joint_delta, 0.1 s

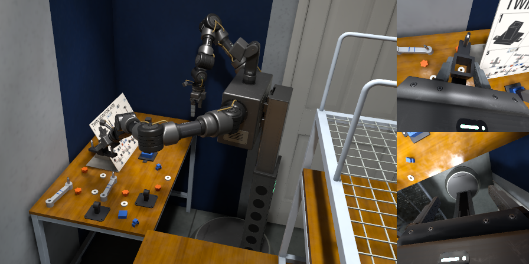R joints 134 7 -114 137 -46 19 -142, 330 -80 1083, 0 0 -100, 0 -100 0, 110. L joints 93 56 -103 101 -42 -22 -67, 666 357 1000, 67 -13 -73, -23 -97 -4, 44. Torso joints 765. Base. Camera -217 1678 2013, 25 -83 -50, -94 -33 7

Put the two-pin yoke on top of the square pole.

R500500500501500499501500 L572522523580406589497490 B500500500
